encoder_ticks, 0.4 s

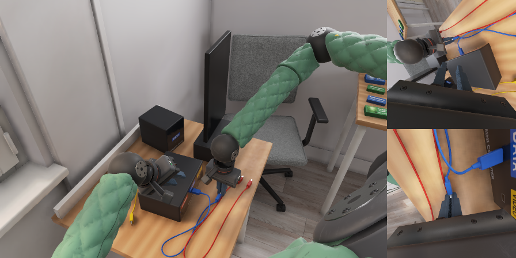R joints 78 25 -116 114 66 -67 -15, 556 18 777, 0 0 -100, 93 36 0, 3. L joints 27 64 -44 128 88 -55 31, 569 193 956, 10 -70 -71, 30 70 -65, 24. Torso joints 764. Base. Camera 89 499 1596, 62 -47 -63, -61 -79 -1
2939,2331,732,3340,2800,1281,1877,3,2359,2774,1544,3509,3044,1423,2400,24,764,0,0,2048

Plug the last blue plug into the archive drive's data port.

2950,2337,739,3354,2807,1275,1874,0,2364,2766,1539,3509,3036,1417,2355,24,764,0,0,2048
